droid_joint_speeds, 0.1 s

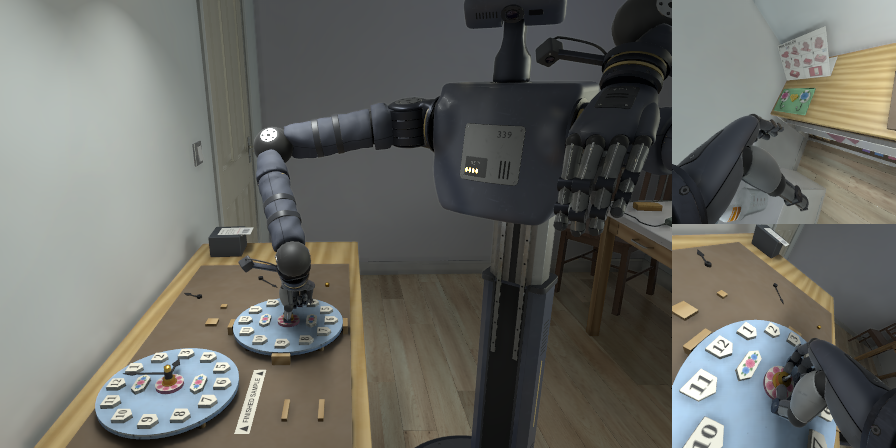R joints 79 52 -123 103 79 -88 -161, 359 -365 48, 5 -6 -100, -77 -64 0, 9, tips 18 29 107, 18 63 108, 7 44 69, -10 40 61, -21 39 55. L joints 89 64 -55 122 76 -98 52, 475 269 456, 0 0 -100, -100 0 0, 96, tips 15 12 123, 21 -106 124, 4 -106 125, -12 -107 122, -28 -104 102. Torso joints 808. Base. Camera 1042 403 607, -71 -64 -30, -66 75 -2

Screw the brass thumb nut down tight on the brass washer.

[-0.20, 0.18, 0.40, -0.61, 1.05, 0.16, 0.91, 1.00, 0.000, 0.000, 0.000, 0.000, 0.000, 0.000, 0.000, 0.000, 0.000, 0.000, 0.000, 0.000, -0.006, 0.001, -0.013, 0.00, 0.01, 0.01, 0.02, 0.01, 0.00, 0.01, 0.00, 0.000, 0.000, 0.000, 0.000, 0.000, 0.000, 0.000, 0.000, 0.000, 0.000, 0.000, 0.000, 0.000, 0.000, 0.000, 0.003, 0.000, 0.000, 0.00]
